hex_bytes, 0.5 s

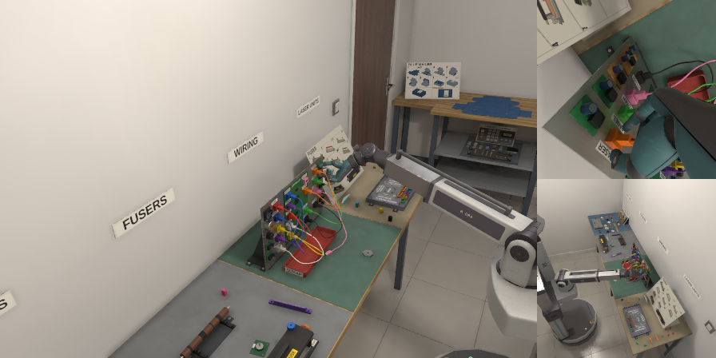R 180 848 1626, -99 -9 13, -9 99 -4, 14, tips 15 25 122, 15 70 123, 7 36 86, -9 32 79, -18 32 70. Base. Camera 1964, -3 47 88, 100 6 0

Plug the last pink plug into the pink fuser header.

8817A3623800800800D94800800800800800800800800800800800800800800800800800800
